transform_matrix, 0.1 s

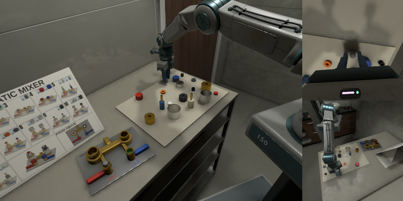R 217 -666 36, 1 -1 -100, -80 -60 0, 30. Base. Camera 542 142 571, -21 -76 -62, -94 32 -8
matrix: 0.600 -0.800 0.005 0.217 -0.800 -0.600 -0.009 -0.666 0.010 0.001 -1.000 0.036; gripper: 0.030
base: 0.000 0.000 0.000

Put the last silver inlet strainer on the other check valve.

matrix: 0.600 -0.800 0.005 0.217 -0.800 -0.600 -0.009 -0.666 0.011 0.001 -1.000 0.036; gripper: 0.000
